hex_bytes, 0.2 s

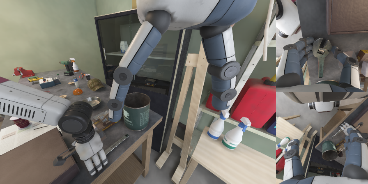R 45 72 111, 0 100 0, -100 0 0, 126, tips 0 -75 145, 23 74 147, 0 74 147, -23 74 147. L -178 427 205, 0 100 0, -68 0 73, 51, tips 0 35 146, 23 -30 147, 0 -34 147, -23 -31 147. Camera 445, 0 47 88, 100 0 0

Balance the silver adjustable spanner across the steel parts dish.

800800800800800800000800800800800800800800800800800800800800800800800800800B8C8007317B080085C7E18008607DD80085A7E1
